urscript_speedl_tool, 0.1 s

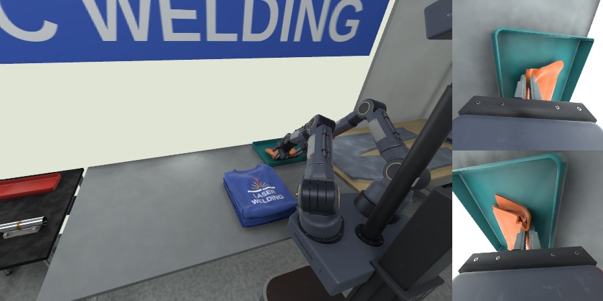R 507 771 1188, -41 82 39, 23 51 -83, 7. L 364 773 1148, -14 86 49, -23 -51 83, 7. Base. Camera 1614, 2 54 84, 100 -3 0

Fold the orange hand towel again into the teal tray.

speedl(in_tool([0.001, 0.018, 0.000, -0.13, 0.05, 0.15]), a=5) # right
rq_move(245) # right
speedl(in_tool([-0.006, 0.003, 0.002, 0.17, -0.04, 0.10]), a=5) # left
rq_move(243) # left
set_base([0.000, 0.000, 0.00])
